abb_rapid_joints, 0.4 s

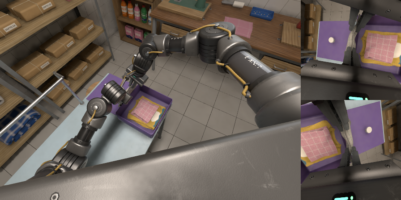R joints 77 10 -104 71 -50 -3 15, 587 -7 168, 11 35 -93, 69 65 33, 9. L joints 19 4 -36 102 -16 -87 3, 535 43 170, 50 -10 -86, -69 -65 -32, 3. Torso joints 938. Base. Head -12 60. Camera 115 -15 797, 49 -10 -87, -21 -98 0
T_ROB_R: MoveAbsJ [77.1,9.5,-103.7,71.2,-49.6,-2.5,15.2], vmax, fine, tool0;
T_ROB_R: g_MoveTo 8.6;
T_ROB_L: MoveAbsJ [18.9,3.5,-36.3,101.9,-16.5,-87.1,3.4], vmax, fine, tool0;
T_ROB_L: g_MoveTo 2.9;
Set_torso [938.5];
Set_base [0.0,0.0,0.0];
Set_head [-12.0,60.0];

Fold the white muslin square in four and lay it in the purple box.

T_ROB_R: MoveAbsJ [74.9,16.0,-103.9,81.0,-48.3,-7.7,16.1], vmax, fine, tool0;
T_ROB_R: g_MoveTo 5.2;
T_ROB_L: MoveAbsJ [20.4,5.7,-47.9,102.0,-12.9,-87.2,11.7], vmax, fine, tool0;
T_ROB_L: g_MoveTo 4.9;
Set_head [-12.1,59.9];
